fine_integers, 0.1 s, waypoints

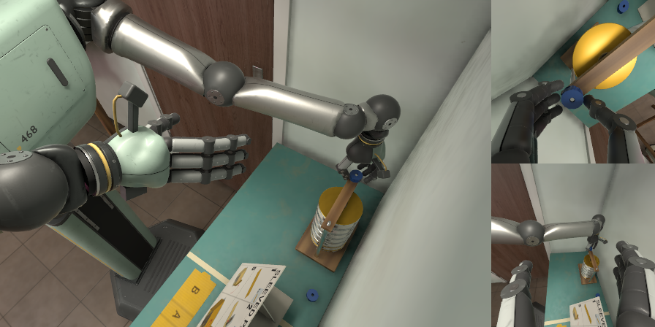R 471 0 647, 35 82 -45, 93 -33 12, 126, tips 0 -75 145, 23 74 147, 0 74 147, -23 74 147. L 743 272 279, 1 -1 -100, -87 -50 -1, 35, tips 0 25 145, 23 -23 147, 0 -28 146, -23 -24 146. Base. Camera 657 -249 988, -25 53 -81, 94 35 -6
47141,-12,64653,-18337,-14001,-12419,12610,0,-7533,14508,2303,7364,14674,0,7364,14674,-2303,7364,14674,74326,27158,27925,27173,-15752,181,3515,0,2477,14520,2303,-2288,14671,0,-2808,14638,-2303,-2352,14616,0,0,0

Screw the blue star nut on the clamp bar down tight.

47128,-35,64659,-18334,-14013,-12427,12610,0,-7528,14510,2303,7360,14675,0,7360,14675,-2303,7360,14675,74339,27168,27946,26224,-17340,178,1622,0,1025,13967,2303,-1542,14416,0,-1941,14487,-2303,-1716,14466,-27,-22,1
